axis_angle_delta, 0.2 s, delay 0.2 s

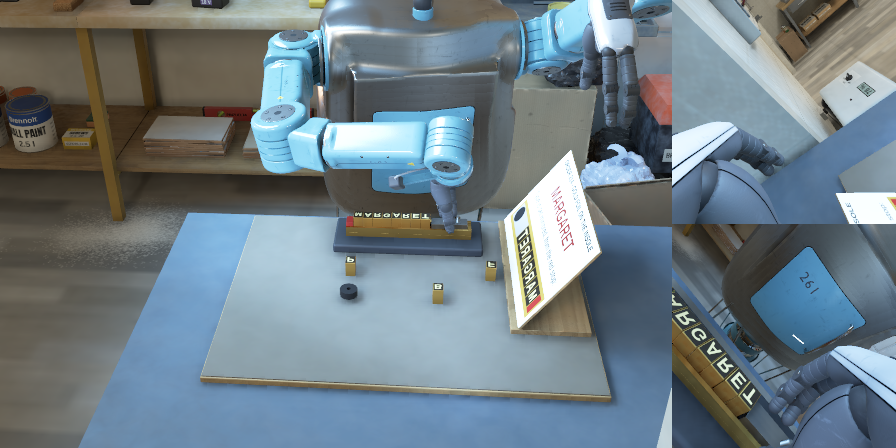R 445 -5 62, -1 15 -99, -99 14 3, 30, tips 15 25 124, 24 70 126, 6 70 125. L 627 149 347, 0 0 -100, -100 0 0, 96, tips 15 12 123, 21 -106 124, 4 -106 125. Camera 1634 -278 816, -84 6 -53, 9 100 -3

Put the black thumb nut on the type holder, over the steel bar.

right position: 2.6 -3.2 3.1; rotation: -0.11 0.03 -0.99 12.3; gripper: 3.7; thumb: 0.0 -0.4 0.0; index: 0.0 0.3 0.0; middle: 0.0 0.3 0.0
left position: 0.0 0.0 0.0
